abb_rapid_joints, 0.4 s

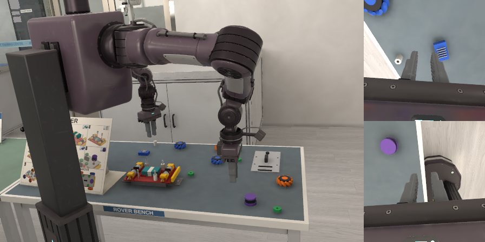R joints 87 88 -122 123 -60 -18 2, 290 -357 951, 0 0 -100, -88 -48 0, 22. L joints 81 44 -117 81 -56 -1 42, 492 283 896, -1 0 -100, -100 -6 1, 22. Torso joints 886. Base. Camera -490 -967 1482, 65 69 -32, 70 -71 -9
T_ROB_R: MoveAbsJ [86.9,87.6,-121.5,123.2,-59.9,-18.5,2.1], vmax, fine, tool0;
T_ROB_R: g_MoveTo 22.1;
T_ROB_L: MoveAbsJ [81.0,43.6,-117.2,80.8,-56.1,-1.4,41.7], vmax, fine, tool0;
T_ROB_L: g_MoveTo 21.9;
Set_torso [885.6];
Set_base [0.0,0.0,0.0];

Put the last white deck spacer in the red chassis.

T_ROB_R: MoveAbsJ [86.9,87.7,-121.5,123.2,-59.9,-18.5,2.1], vmax, fine, tool0;
T_ROB_L: MoveAbsJ [76.6,36.3,-118.1,57.5,-53.3,8.6,31.9], vmax, fine, tool0;
Set_base [-0.2,0.0,0.0];
